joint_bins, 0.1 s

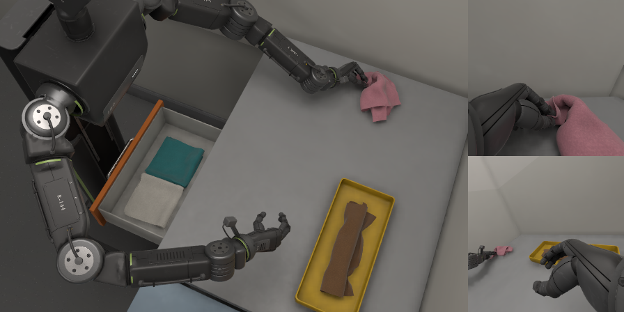R joints 61 49 -74 83 127 -32 6, 590 -118 1020, -19 83 -53, 97 23 0, 30, tips 13 18 105, 20 60 105, 6 61 105, -8 34 56, -18 33 50. L joints 47 39 -65 51 -10 -55 161, 670 486 878, 78 15 -61, 8 -99 -14, 0, tips 12 -32 106, 20 -41 105, 5 -41 107, -9 -35 47, -18 -35 43. Torso joints 794. Base. Camera 693 -554 2172, -20 42 -88, 91 41 -1

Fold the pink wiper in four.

128 128 128 128 128 128 128 96 128 128 128 128 128 128 128 128 128 128 128 128 128 128 128 128 134 129 138 133 126 121 0 128 128 128 128 128 128 128 128 128 128 128 128 128 128 128 128 128 128 128
